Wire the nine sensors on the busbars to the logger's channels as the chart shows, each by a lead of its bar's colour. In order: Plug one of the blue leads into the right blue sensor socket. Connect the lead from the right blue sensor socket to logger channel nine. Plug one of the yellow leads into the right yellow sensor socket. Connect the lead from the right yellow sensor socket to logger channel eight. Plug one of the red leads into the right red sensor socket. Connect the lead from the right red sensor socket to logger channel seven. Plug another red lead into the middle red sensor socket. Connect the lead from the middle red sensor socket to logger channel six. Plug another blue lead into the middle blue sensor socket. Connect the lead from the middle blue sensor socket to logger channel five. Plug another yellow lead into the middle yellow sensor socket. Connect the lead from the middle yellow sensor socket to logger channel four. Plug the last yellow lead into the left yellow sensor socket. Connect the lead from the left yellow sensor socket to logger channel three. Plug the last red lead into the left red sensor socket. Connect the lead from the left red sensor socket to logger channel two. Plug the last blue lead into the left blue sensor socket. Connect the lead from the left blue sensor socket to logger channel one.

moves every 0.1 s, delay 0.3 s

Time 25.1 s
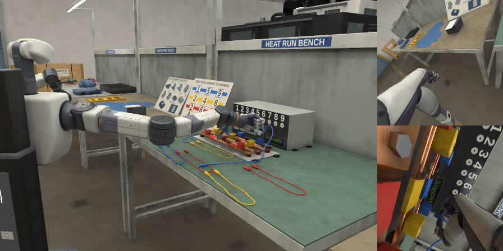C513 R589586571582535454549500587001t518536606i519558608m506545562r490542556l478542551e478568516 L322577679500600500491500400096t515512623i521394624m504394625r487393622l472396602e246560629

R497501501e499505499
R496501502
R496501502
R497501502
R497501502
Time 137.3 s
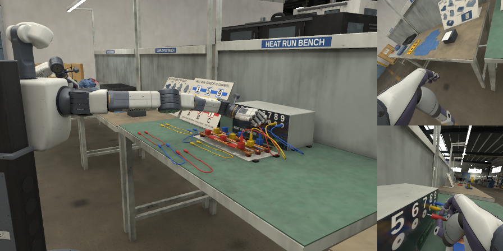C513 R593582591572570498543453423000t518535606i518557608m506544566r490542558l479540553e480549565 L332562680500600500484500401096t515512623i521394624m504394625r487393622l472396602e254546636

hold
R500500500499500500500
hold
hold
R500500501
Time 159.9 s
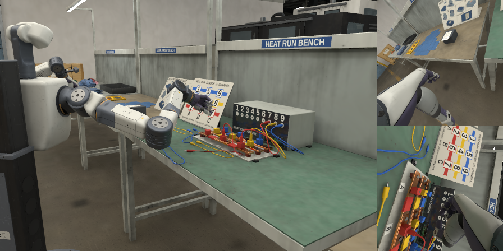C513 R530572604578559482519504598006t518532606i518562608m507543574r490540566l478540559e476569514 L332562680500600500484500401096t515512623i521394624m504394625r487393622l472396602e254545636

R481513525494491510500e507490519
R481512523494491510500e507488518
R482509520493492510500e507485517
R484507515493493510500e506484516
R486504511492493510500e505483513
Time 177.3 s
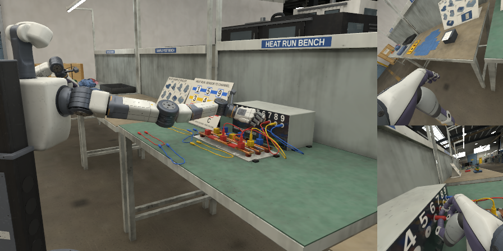C513 R593580605579556524546472416000t515537606i518558610m507545563r490543556l478541551e478563563 L332562680500600500484500401096t515512623i521394624m504394625r487393622l472396602e254546636

R499498500t501493502i499504499m499500504r500499507
R494492499t500497501m499500504r500500506l500500502
R488483497m499501504r500500504
R484473496i500499500m500501502l500500502
R484468497i500499500r500500499
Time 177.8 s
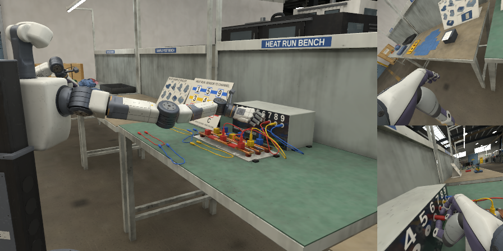C513 R592579605579556525546472416006t518531607i518562607m506543572r490540565l478540556e479563562 L332562680500600500484500401096t515512623i521394624m504394625r487393622l472396602e254546636

R488468499l501499502
R494474500r500500498
R499484499
hold
hold
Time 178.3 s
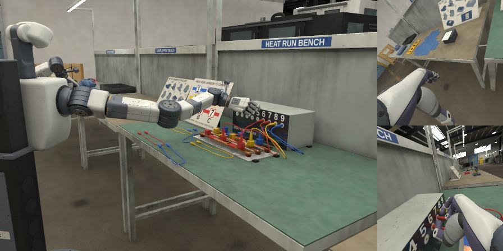C513 R585564604579556525546472416007t518532607i518562608m506543574r490540567l479539559e482559552 L332562680500600500484500401096t515512623i521394624m504394625r487393622l472396602e254546636

hold
B500500496
B500500486
B500500471
B500500456
B500500444
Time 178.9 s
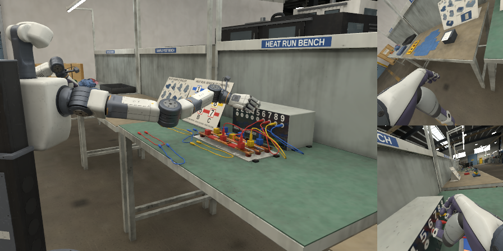C513 R586563600580556523545472415006t518532607i518562608m506543574r490540566l479539560e482559549 L335562681500600500482500402096t515512623i521394624m504394625r487393622l472396602e255546637

B500500436
B500500430
B500500428
B500500430
B500500435
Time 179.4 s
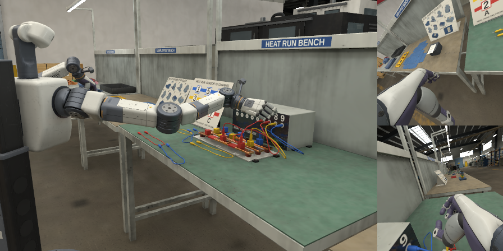C513 R595563546583556506526472408006t518532607i518562608m506543574r490540566l479539560e483559519 L366562678500600500462500408096t515512623i521394624m504394625r487393622l472396602e280546653

B500500445
B500500456
B500500470
B500500485
hold
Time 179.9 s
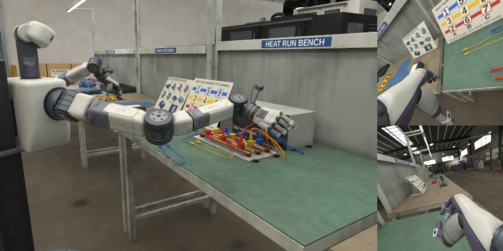C513 R592563489582556488505472404006t518532607i518562608m506543574r490540566l479539560e476559487 L399562668500600500442500418096t515512623i521394624m504394625r487393622l472396602e308546663

hold
hold
R500500500
hold
hold
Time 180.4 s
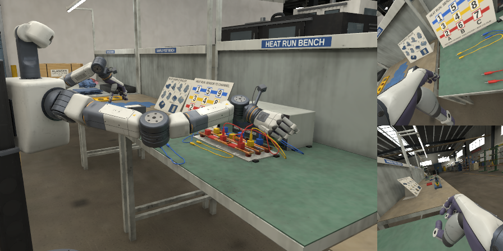C513 R591563483582556485502472404006t518532607i518562608m506543574r490540566l479539560e475559484 L402562667500600500440500420096t515512623i521394624m504394625r487393622l472396602e312546664

hold
R484498512500496501500
R468497525499491503500
R454494535498487504500
R449494540498484505500
R446496543497481507500
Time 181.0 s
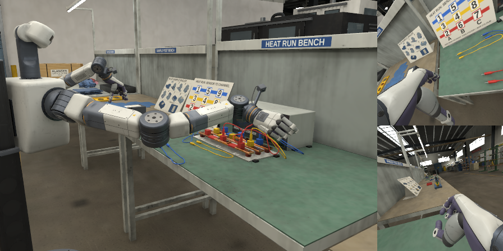C513 R587563486582557488506472404006t518532607i518562608m506543574r490540566l479539560e472557476 L402562667500600500440500420096t515512623i521394624m504394625r487393622l472396602e312546664

R446498543497479508500e478449471
R446498543497478508500e478455478
R446499542497477508500
R447500542497476509500
R447500542497475509500
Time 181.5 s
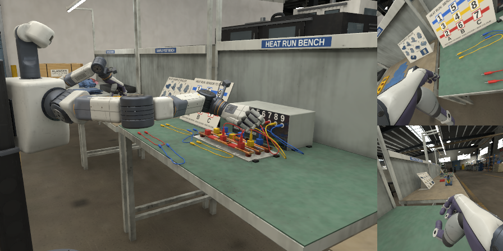C513 R560561507576564510537469413006t518532607i518562608m506543574r490540566l479539560e462534459 L402562667500600500440500420096t515512623i521394624m504394625r487393622l472396602e312546664

R447499543497475509500
R447500543497475509500
R447500543497474509500
R447500543496474509500
R447501543496474508500e495494498
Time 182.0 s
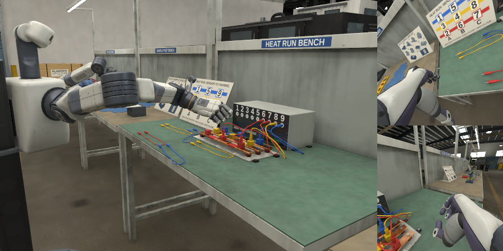C513 R532561530557575534573472438006t518532607i518562608m506543574r490540566l479539560e453522453 L402562667500600500440500420096t515512623i521394624m504394625r487393622l472396602e312546664

R448504543497474508500e500498501
R449512543497474509500
R451520542497475508500
R454530539497477508500
R456536537498478507500
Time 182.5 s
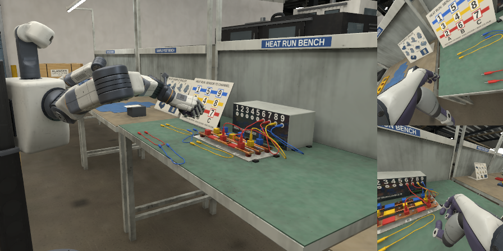C513 R504562552527584548596481478006t518532607i518562608m506543574r490540566l479539560e452521453 L402562667500600500440500420096t515512623i521394624m504394625r487393622l472396602e312546664

R458541536498479507500
R459543534498480506500
R463542531498483506500
R469540526498487505500
R479535518499491503500
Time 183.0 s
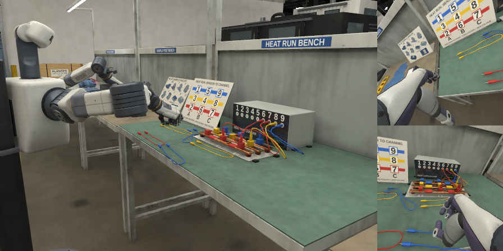C513 R479580571497588548598494518006t518532607i518562608m506543574r490540566l479539560e464538461 L402562667500600500440500420096t515512623i521394624m504394625r487393622l472396602e312546664

R488529510499495501500
R495518504
hold
hold
hold
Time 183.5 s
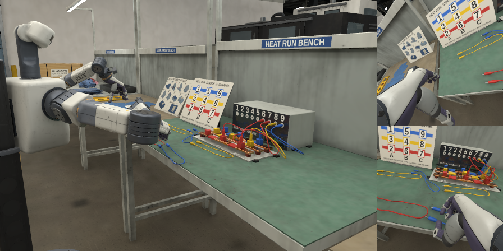C513 R467598581484588544594500535006t518532607i518562608m506543574r490540566l479539560e469555469 L402562667500600500440500420096t515512623i521394624m504394625r487393622l472396602e312546664

hold
R502507506
R504515513500499500500
R505520514
R504519510
R502517505
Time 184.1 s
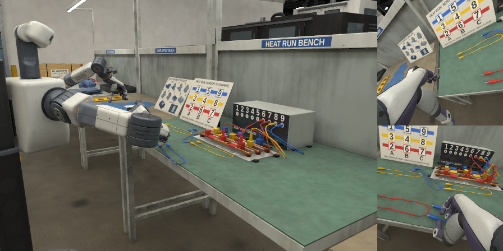C513 R467600582484588544594500535006t518532607i518562608m506543574r490540566l479539560e469560471 L402562667500600500440500420096t515512623i521394624m504394625r487393622l472396602e312546664

R500514502
hold
R500503500
hold
hold
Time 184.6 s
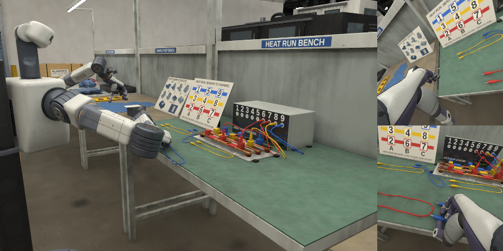C513 R468609586483588544593500536006t518532606i518562607m506543574r490540566l479539560e469566474 L402562667500600500440500420096t515512623i521394624m504394625r487393622l472396602e312546664

Rt499504500i500495500
R501502500
hold
Rt499498500i500500501
Rt500500499i500498499m500500499r500500499l500500499
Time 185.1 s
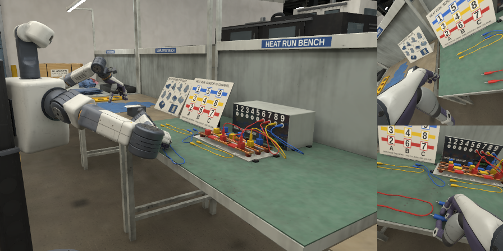C513 R468609586484588544593500536002t518534606i518559608m506543574r490540566l479539560e469566474 L402562667500600500440500420096t515512623i521394624m504394625r487393622l472396602e312546664

Rt500503498i501496498m500500497r500500497l500500497
hold
Rt500505499i501496499m500500497r500500497l501500497
Rm500500497r500500497l501501498
Ri500496499m500500497r500500497l501501498
